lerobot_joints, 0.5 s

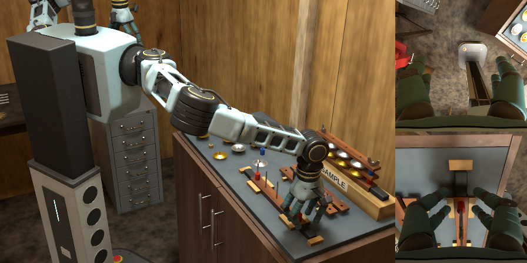R joints 87 126 -111 86 -87 66 -11, 124 -679 59, 0 0 -100, -86 50 0, 40, tips 19 -28 131, 19 28 131, -19 28 131, -19 -28 131. L joints 112 54 -84 121 -66 103 -19, 362 172 332, 0 0 -100, 0 -100 0, 112, tips 19 66 131, 19 -66 131, -19 -66 131, -19 66 131. Torso joints 713. Base. Camera -776 -1010 831, 70 53 -48, 59 -81 -2
{"right_j1.pos": 86.9, "right_j2.pos": 126.1, "right_j3.pos": -111.0, "right_j4.pos": 86.3, "right_j5.pos": -86.6, "right_j6.pos": 66.5, "right_j7.pos": -10.6, "right_grip.pos": 36, "right_thumb_x.pos": 18.6, "right_thumb_y.pos": -28.0, "right_thumb_z.pos": 131.2, "right_index_x.pos": 18.6, "right_index_y.pos": 27.9, "right_index_z.pos": 131.1, "right_middle_x.pos": -18.6, "right_middle_y.pos": 27.6, "right_middle_z.pos": 130.9, "right_ring_x.pos": -18.6, "right_ring_y.pos": -27.6, "right_ring_z.pos": 130.9, "left_j1.pos": 112.3, "left_j2.pos": 54.0, "left_j3.pos": -84.2, "left_j4.pos": 121.2, "left_j5.pos": -65.9, "left_j6.pos": 103.1, "left_j7.pos": -19.3, "left_grip.pos": 100, "left_thumb_x.pos": 18.6, "left_thumb_y.pos": 66.1, "left_thumb_z.pos": 131.0, "left_index_x.pos": 18.6, "left_index_y.pos": -66.1, "left_index_z.pos": 131.0, "left_middle_x.pos": -18.6, "left_middle_y.pos": -66.1, "left_middle_z.pos": 131.0, "left_ring_x.pos": -18.6, "left_ring_y.pos": 66.1, "left_ring_z.pos": 131.0, "t1.pos": 712.7, "forward.pos": 0.0, "left.pos": 0.0, "turn_left.pos": 0.0}

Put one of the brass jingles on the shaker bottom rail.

{"right_j1.pos": 83.8, "right_j2.pos": 129.7, "right_j3.pos": -100.3, "right_j4.pos": 91.5, "right_j5.pos": -86.4, "right_j6.pos": 74.6, "right_j7.pos": -8.7, "right_grip.pos": 36, "right_thumb_x.pos": 18.6, "right_thumb_y.pos": -27.6, "right_thumb_z.pos": 130.9, "right_index_x.pos": 18.6, "right_index_y.pos": 27.6, "right_index_z.pos": 130.9, "right_middle_x.pos": -18.6, "right_middle_y.pos": 27.7, "right_middle_z.pos": 130.8, "right_ring_x.pos": -18.6, "right_ring_y.pos": -27.7, "right_ring_z.pos": 130.8, "left_j1.pos": 112.4, "left_j2.pos": 54.0, "left_j3.pos": -84.2, "left_j4.pos": 121.1, "left_j5.pos": -65.8, "left_j6.pos": 103.2, "left_j7.pos": -19.4, "left_grip.pos": 100, "left_thumb_x.pos": 18.6, "left_thumb_y.pos": 66.1, "left_thumb_z.pos": 131.0, "left_index_x.pos": 18.6, "left_index_y.pos": -66.1, "left_index_z.pos": 131.0, "left_middle_x.pos": -18.6, "left_middle_y.pos": -66.1, "left_middle_z.pos": 131.0, "left_ring_x.pos": -18.6, "left_ring_y.pos": 66.1, "left_ring_z.pos": 131.0, "t1.pos": 711.6, "forward.pos": -0.2, "left.pos": 0.1, "turn_left.pos": 0.0}
